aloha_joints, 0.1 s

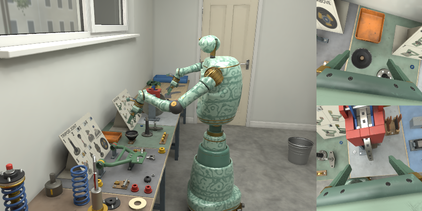R joints 26 84 -35 134 75 -75 -109, 409 -353 254, 49 3 -87, 6 -100 0, 110. L joints 53 21 -46 76 59 -93 -120, 631 183 173, 45 -2 -89, -4 -100 1, 110. Torso joints 371. Base. Camera 179 1991 838, 13 -95 -29, -99 -14 0
[0.932, 0.368, -0.798, 1.324, 1.032, -1.619, -2.091, 1.00, 0.457, 1.469, -0.610, 2.336, 1.310, -1.306, -1.898, 1.00, 0.371, 0.000, 0.000, 0.000]

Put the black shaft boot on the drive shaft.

[0.947, 0.386, -0.802, 1.370, 1.053, -1.652, -2.059, 1.00, 0.440, 1.507, -0.576, 2.361, 1.319, -1.287, -1.890, 1.00, 0.347, 0.000, 0.000, 0.000]
